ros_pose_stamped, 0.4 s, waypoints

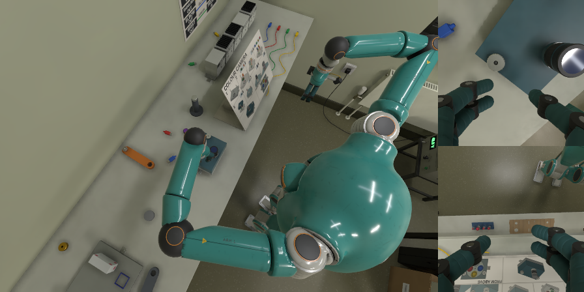R 300 -355 241, -1 1 -100, -25 97 1, 49, tips 0 -34 145, 12 33 147, -12 32 147. L 481 166 130, -1 0 -100, -65 -76 0, 43, tips 0 31 146, 12 -29 147, -12 -29 147. Base. Camera 250 337 969, 24 -31 -92, -77 -64 2
right_pose: {position: {x: 0.3002, y: -0.3550, z: 0.2408}, orientation: {x: 0.126, y: -0.992, z: -0.003, w: 0.005}}
right_gripper: {position: 0.0492}
right_thumb: {thumb_x: 0.0000, thumb_y: -0.0337, thumb_z: 0.1452}
right_index: {index_x: 0.0115, index_y: 0.0329, index_z: 0.1468}
right_middle: {middle_x: -0.0115, middle_y: 0.0324, middle_z: 0.1466}
left_pose: {position: {x: 0.4809, y: 0.1657, z: 0.1303}, orientation: {x: 0.938, y: -0.346, z: -0.004, w: 0.000}}
left_gripper: {position: 0.0425}
left_thumb: {thumb_x: 0.0000, thumb_y: 0.0305, thumb_z: 0.1457}
left_index: {index_x: 0.0115, index_y: -0.0293, index_z: 0.1466}
left_middle: {middle_x: -0.0115, middle_y: -0.0289, middle_z: 0.1469}
base: {forward: 0.0000, left: 0.0000, turn_left: 0.000}

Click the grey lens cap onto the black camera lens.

right_pose: {position: {x: 0.3001, y: -0.3548, z: 0.2409}, orientation: {x: 0.126, y: -0.992, z: -0.003, w: 0.005}}
right_gripper: {position: 0.0497}
right_thumb: {thumb_x: 0.0000, thumb_y: -0.0339, thumb_z: 0.1453}
right_index: {index_x: 0.0115, index_y: 0.0333, index_z: 0.1461}
right_middle: {middle_x: -0.0115, middle_y: 0.0327, middle_z: 0.1467}
left_pose: {position: {x: 0.4936, y: 0.2719, z: 0.1041}, orientation: {x: 0.937, y: -0.350, z: -0.003, w: -0.002}}
left_gripper: {position: 0.0544}
left_thumb: {thumb_x: 0.0000, thumb_y: 0.0364, thumb_z: 0.1455}
left_index: {index_x: 0.0115, index_y: -0.0353, index_z: 0.1466}
left_middle: {middle_x: -0.0115, middle_y: -0.0360, middle_z: 0.1469}
base: {forward: 0.0001, left: -0.0001, turn_left: 0.000}
